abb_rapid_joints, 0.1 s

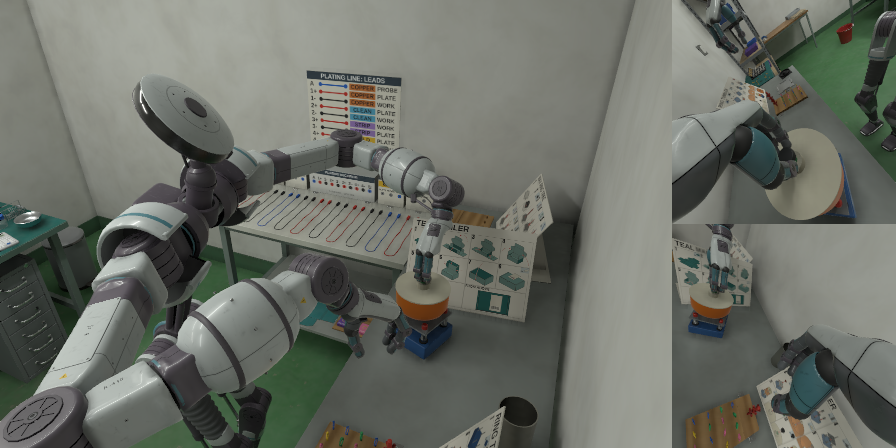R joints 122 76 -93 132 82 -63 31, 547 -241 405, 0 0 -100, 87 50 0, 44, tips 21 26 153, 34 90 155, 9 91 155. L joints 99 58 -86 99 119 -71 -66, 634 229 265, 0 0 -100, 18 98 0, 20, tips 30 -38 152, 34 -83 154, 8 -76 152. Torso joints 525. Base. Camera 648 -963 1127, -20 84 -51, 98 21 -3
T_ROB_R: MoveAbsJ [121.5,75.6,-93.4,132.1,82.4,-63.1,30.6], vmax, fine, tool0;
T_ROB_R: g_MoveTo 44.4;
T_ROB_R: Set_thumb [21.0,25.7,153.2];
T_ROB_R: Set_index [34.1,90.4,154.6];
T_ROB_R: Set_middle [9.3,90.6,154.6];
T_ROB_L: MoveAbsJ [99.0,58.3,-86.3,99.2,119.3,-70.6,-65.7], vmax, fine, tool0;
T_ROB_L: g_MoveTo 20.4;
T_ROB_L: Set_thumb [30.3,-38.3,152.3];
T_ROB_L: Set_index [34.0,-82.6,154.3];
T_ROB_L: Set_middle [7.8,-75.7,152.1];
Set_torso [524.9];
Set_base [0.0,0.0,0.0];

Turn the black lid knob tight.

T_ROB_R: MoveAbsJ [121.9,75.8,-93.1,132.4,82.6,-63.3,30.7], vmax, fine, tool0;
T_ROB_R: g_MoveTo 44.6;
T_ROB_R: Set_thumb [21.1,25.5,153.3];
T_ROB_R: Set_index [34.2,90.9,154.6];
T_ROB_R: Set_middle [9.3,91.0,154.6];
T_ROB_L: MoveAbsJ [100.0,54.1,-86.4,94.9,122.4,-81.7,-80.5], vmax, fine, tool0;
T_ROB_L: g_MoveTo 3.2;
T_ROB_L: Set_thumb [24.4,-69.2,140.4];
T_ROB_L: Set_index [31.5,-62.0,148.2];
T_ROB_L: Set_middle [7.8,-66.6,148.2];
Set_torso [523.2];
Set_base [-0.1,0.1,0.0];
